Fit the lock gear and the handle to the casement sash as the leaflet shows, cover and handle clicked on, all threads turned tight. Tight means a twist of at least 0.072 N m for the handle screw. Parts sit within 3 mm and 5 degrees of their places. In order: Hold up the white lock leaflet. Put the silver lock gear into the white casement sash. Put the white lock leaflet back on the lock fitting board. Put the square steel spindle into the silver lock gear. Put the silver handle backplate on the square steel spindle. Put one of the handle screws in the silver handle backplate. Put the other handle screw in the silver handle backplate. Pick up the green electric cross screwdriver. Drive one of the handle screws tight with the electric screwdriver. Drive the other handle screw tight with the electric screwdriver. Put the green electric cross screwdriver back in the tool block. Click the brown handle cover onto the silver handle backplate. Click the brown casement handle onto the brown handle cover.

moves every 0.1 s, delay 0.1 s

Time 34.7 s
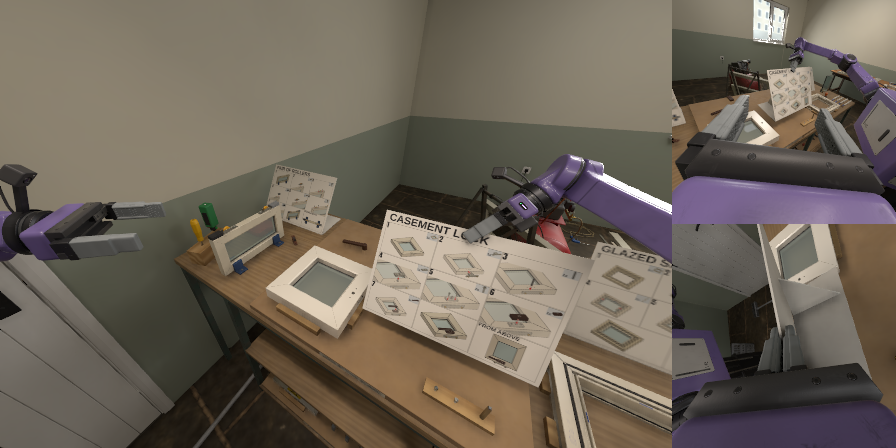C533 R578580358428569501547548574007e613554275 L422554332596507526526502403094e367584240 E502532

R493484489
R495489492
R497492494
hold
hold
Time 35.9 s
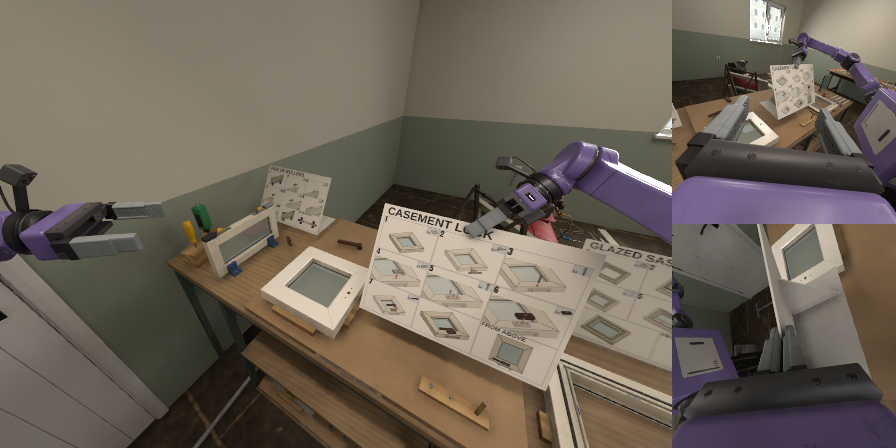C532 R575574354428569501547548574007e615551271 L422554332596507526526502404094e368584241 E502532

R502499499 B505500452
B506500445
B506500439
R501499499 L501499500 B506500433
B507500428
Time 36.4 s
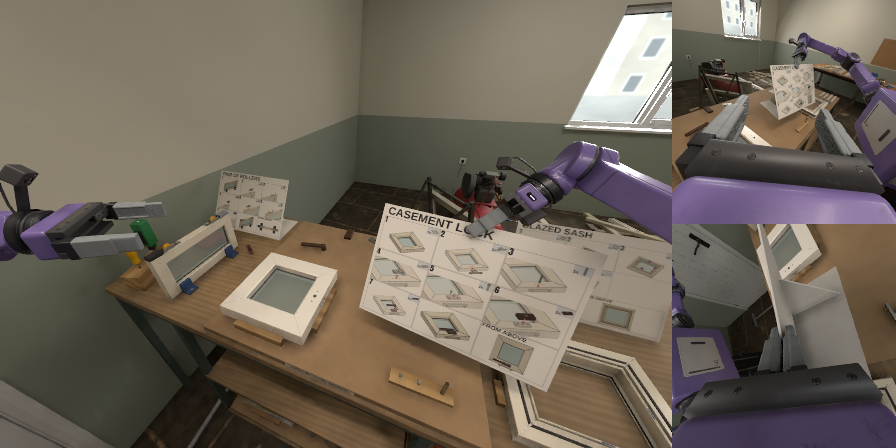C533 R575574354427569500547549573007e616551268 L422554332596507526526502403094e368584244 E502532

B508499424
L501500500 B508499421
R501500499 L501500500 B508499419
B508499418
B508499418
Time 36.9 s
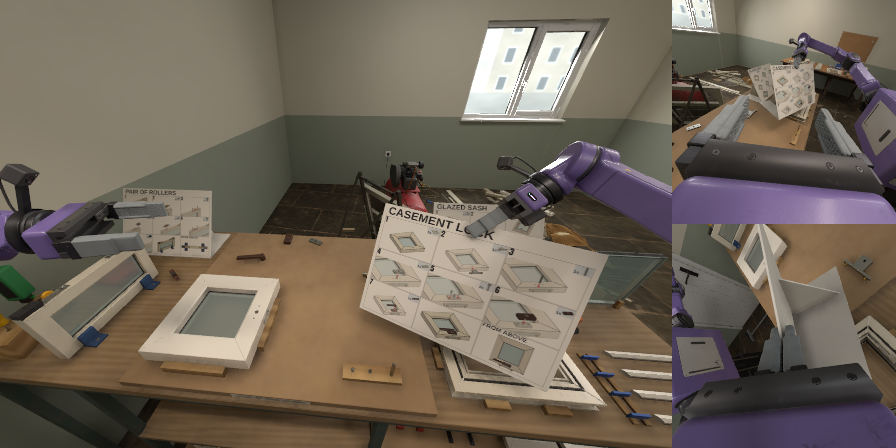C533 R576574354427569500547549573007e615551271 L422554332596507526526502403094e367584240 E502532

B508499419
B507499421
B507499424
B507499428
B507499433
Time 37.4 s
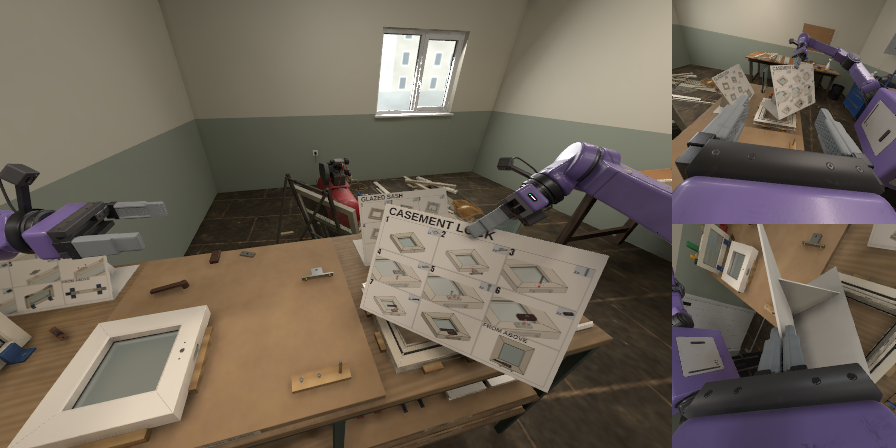C533 R576574354427569500547549573007e616551268 L422554332596507526526502403094e368584245 E502532

B506499439
R499498500 L499500499 B505499446
B504499454
B503499462
R498499499 L498500498 B503499470
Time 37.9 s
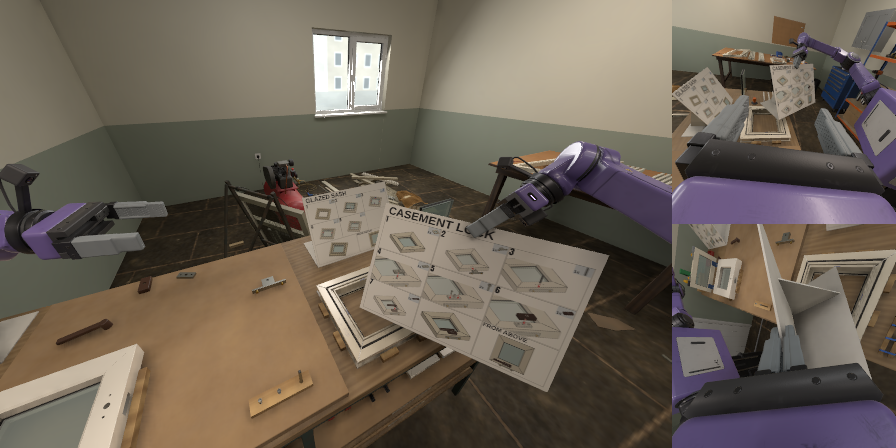C533 R576574354427569500547549573007e614551271 L422554332596507526526502403094e367584240 E502532

B502500478
B501500487
R498499500 L498500499
hold
hold
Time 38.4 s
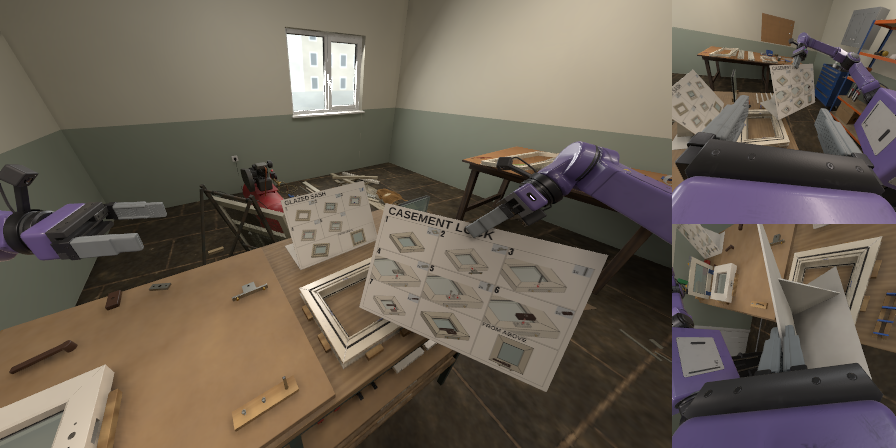C533 R575574354427569500547549573007e614551271 L422554332596507526526502403094e367584240 E502532

hold
hold
hold
hold
L500498501501500499500
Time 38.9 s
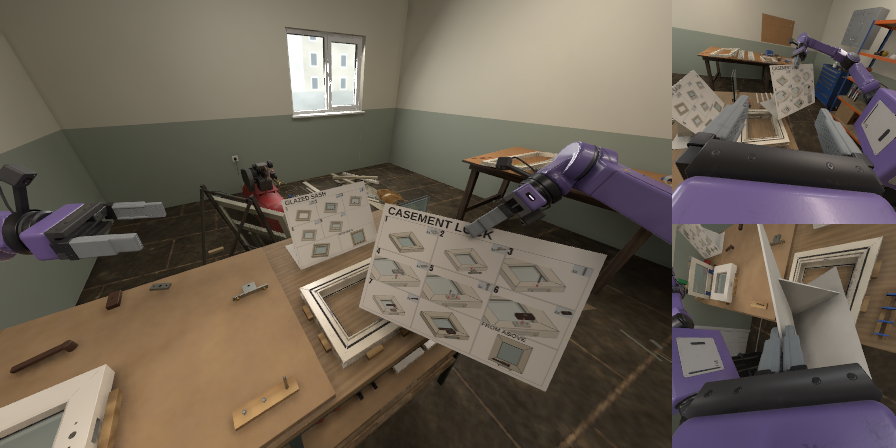C533 R575574354427569500547549573007e614551271 L422554332596507526526502404094e367584240 E502532

L501496502503500498500
L501493505505500496500
L502490507507499494500
L502488509509498493500
L502486512510497492500
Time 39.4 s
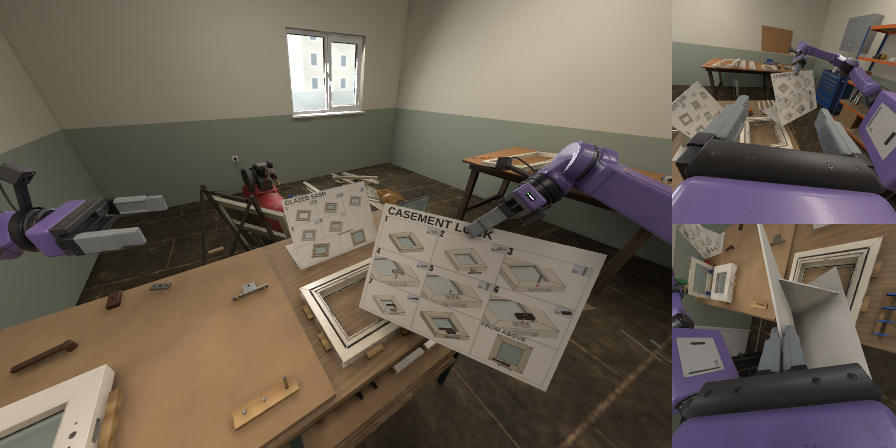C533 R575574354427569500547549573007e614551271 L423551334596500527527507404094e367583241 E502532

L500485515511495491500
L499484519512494489500
L497484523513491489500
L495486528514489489500
L493488532513486489500
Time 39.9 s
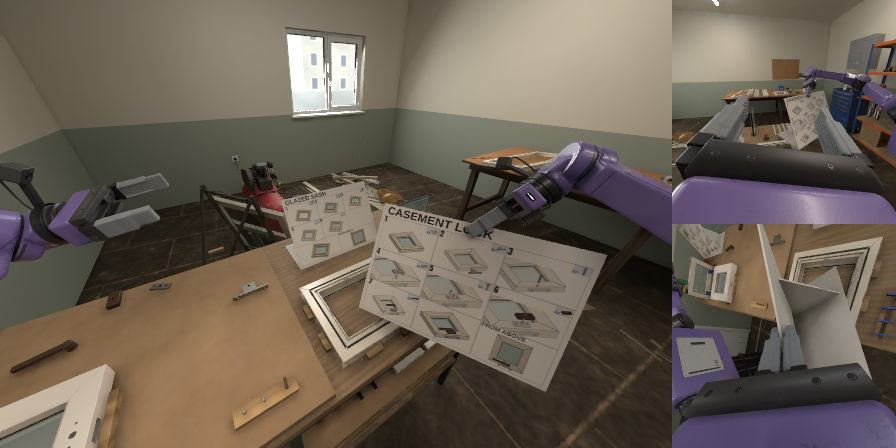C533 R575574354427569500547549573007e614551271 L422544343592480534538520410094e368581243 E502532

L490492537512483490500
Re500500499 L487497541511479491500e502497511
L485504545509476493500
L483513549506474496500
L481521551503473499500
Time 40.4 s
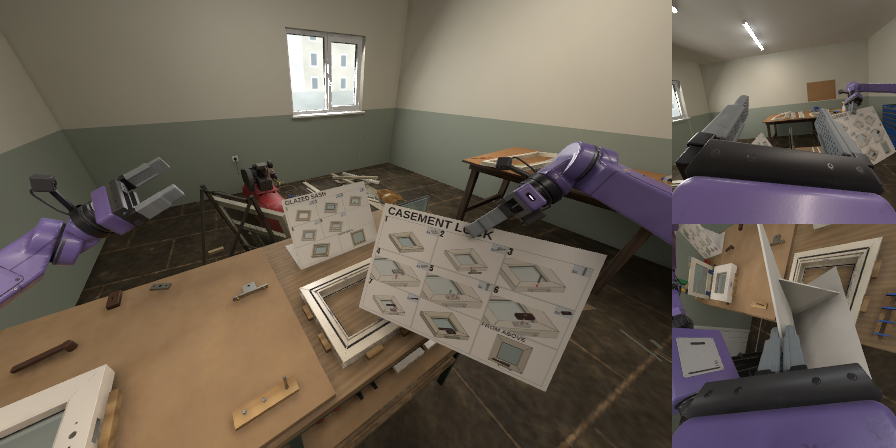C533 R575574354427569500547549573007e614551271 L416543364572459556569528433094e369577250 E502532

L480532552499472503500
L481543552495472506500
L483554549491473510500
L485565545487475513500
L489576539484478516500
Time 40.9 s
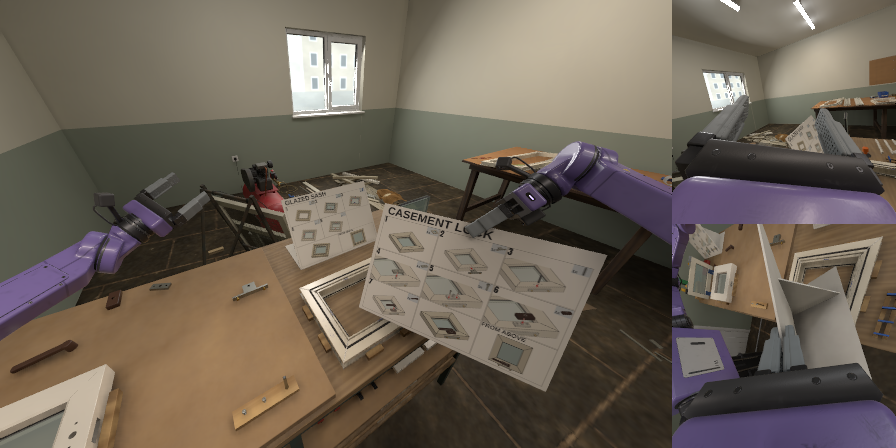C533 R575574354427569500547549573007e614551271 L408564387546472584587534464094e371576257 E502532

L494584532480482519500
L499591524478487521500
L504595515476492522500
Re500501500 L505594507474496521500e507512516
L495582502471497519500e506511514
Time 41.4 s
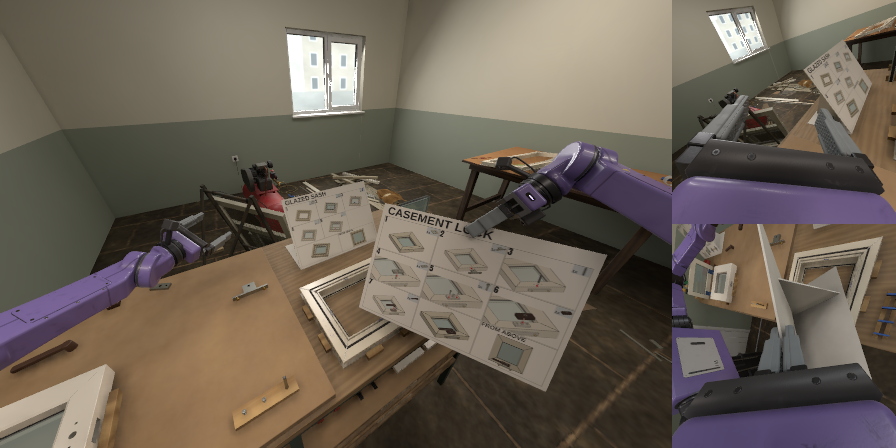C533 R575574354427569500547549573007e614551271 L408601398531510594581549468094e373578264 E502532

L485566499470498515500
L483550494470500511500
L487537490472503506500
L493526486474505502500e506502512
L500518484477507498500e506502510
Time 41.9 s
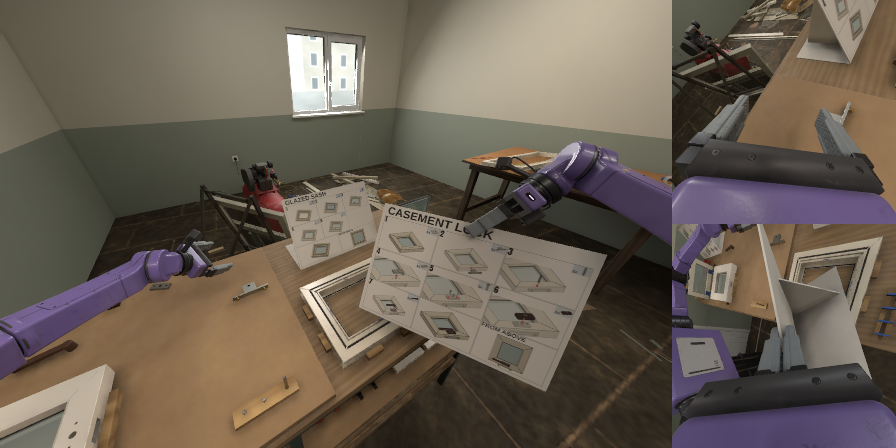C533 R575574354427569500547549573007e614551271 L402629395526559576571541443094e377581271 E502532

L506513481479509496500e505503508
L510507481482510494500e505502508
L513503481485511493500
L514498482487511492500
L514496483489511491500
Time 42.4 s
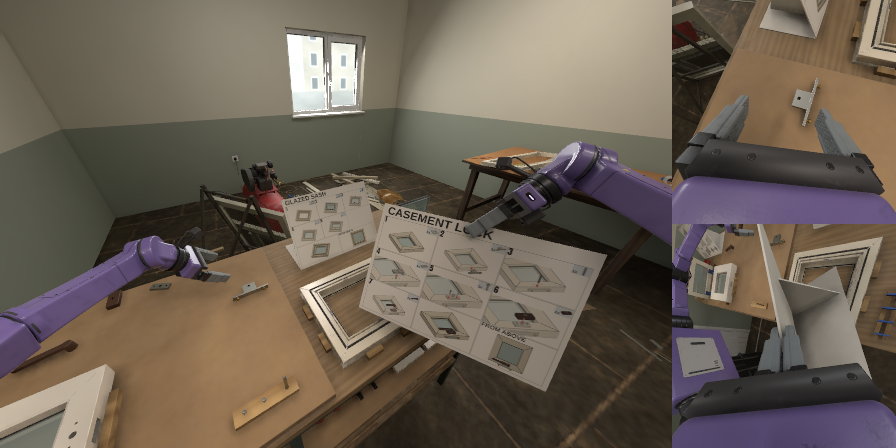C533 R575574354427569500547549573007e614551271 L407632387543574552563516424094e379582275 E502532

L514494486492510491500
L512494488494508492500
L509493490496507494500
L507494492497505495500
L505495495498504497500
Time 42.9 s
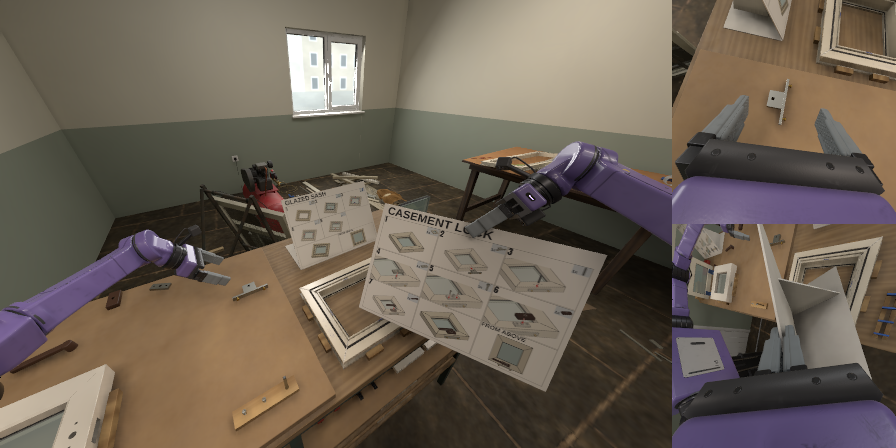C533 R575574354427569500547549573007e614552271 L412630382557573539554503416094e380582276 E502532

L503498497
L501499499499501499500
hold
hold
L500501500500500500489
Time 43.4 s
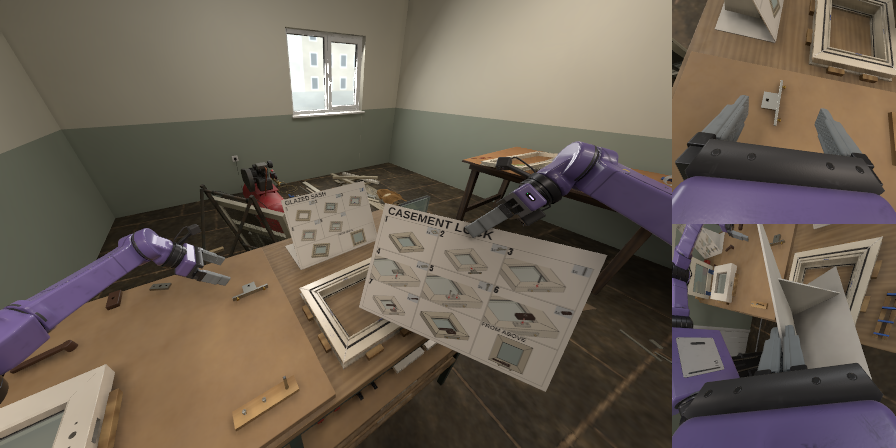C533 R575574354427569500547549573007e614552271 L413629381559572536552500415094e381582277 E502532

L502507500
L504515502501500500460
L507529504501500500464
L509541505500499500479
L510545505
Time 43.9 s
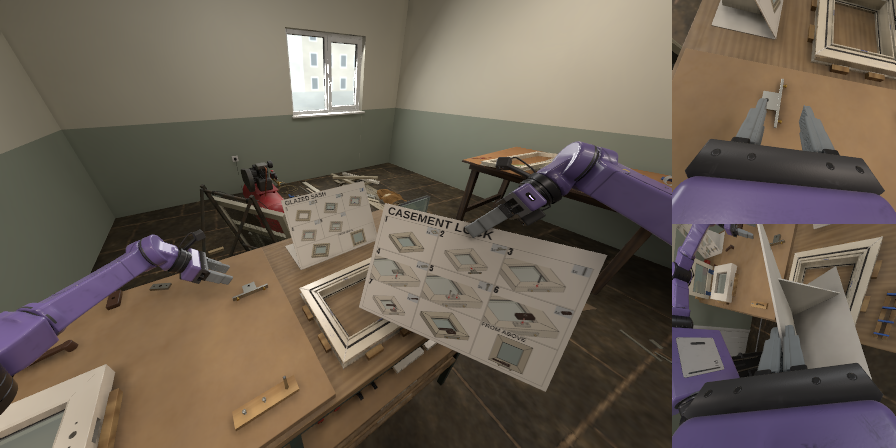C533 R575574354427569500547549573007e614552272 L415639382559572536552500415033e382586279 E502532

L508542504
L504530502
L502518500
L500508499
hold
